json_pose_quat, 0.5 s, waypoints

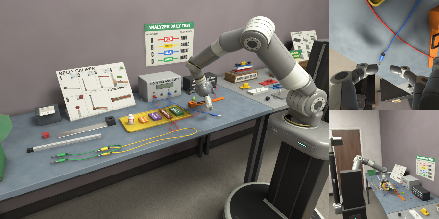R 227 -419 66, -41 11 -90, -53 -84 14, 27, tips 0 -26 158, 30 125 157, 0 24 160, -30 125 157. Base. Camera 1007 480 604, -42 -80 -43, -88 47 -1
{"arm": {"position": [0.227, -0.419, 0.066], "rotation": [0.008, 0.933, -0.286, -0.218], "gripper": 0.027, "thumb": [0.000, -0.026, 0.158], "index": [0.030, 0.125, 0.157], "middle": [0.000, 0.024, 0.160], "ring": [-0.030, 0.125, 0.157]}, "base": [0.000, 0.000, 0.000]}

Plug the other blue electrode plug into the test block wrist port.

{"arm": {"position": [0.212, -0.413, 0.012], "rotation": [-0.019, 0.890, -0.400, -0.219], "index": [0.030, 0.124, 0.157], "ring": [-0.030, 0.124, 0.157]}}
